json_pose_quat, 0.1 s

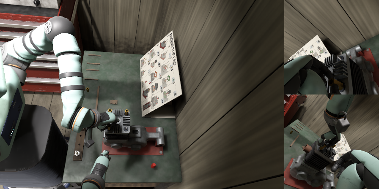R 475 -185 1081, 7 20 -98, 36 91 21, 14, tips 14 20 91, 14 58 92, 6 36 62. L 486 -30 1044, 4 2 -100, -85 -52 -5, 4, tips 15 -26 90, 16 -48 91, 5 -37 60. Base. Camera 512 -331 1797, 12 51 -85, 99 -2 13
{"right": {"position": [0.475, -0.185, 1.081], "rotation": [0.018, 0.188, 0.976, 0.105], "gripper": 0.014, "thumb": [0.014, 0.020, 0.091], "index": [0.014, 0.058, 0.092], "middle": [0.006, 0.036, 0.062]}, "left": {"position": [0.486, -0.030, 1.044], "rotation": [0.020, -0.873, 0.487, -0.011], "gripper": 0.004, "thumb": [0.015, -0.026, 0.090], "index": [0.016, -0.048, 0.091], "middle": [0.005, -0.037, 0.060]}, "base": [0.000, 0.000, 0.000]}

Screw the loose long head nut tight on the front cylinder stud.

{"right": {"position": [0.475, -0.184, 1.081], "rotation": [0.018, 0.189, 0.976, 0.104]}, "left": {"position": [0.487, -0.031, 1.045], "rotation": [0.017, -0.720, 0.693, -0.015], "gripper": 0.000, "thumb": [0.016, -0.035, 0.086], "index": [0.017, -0.040, 0.087], "middle": [0.005, -0.037, 0.058]}}
